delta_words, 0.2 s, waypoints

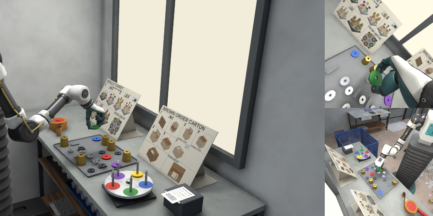R -305 665 1666, 0 100 0, 64 0 77, 43, tips 14 14 125, 24 72 125, 6 72 125, -10 41 61, -22 40 55. Base. Camera 827, 2 31 95, 100 -7 0

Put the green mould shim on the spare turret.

R right 51 near 95 cw 27 close 15t500505500i500498500m500498499r500500500l500500500 B500500500
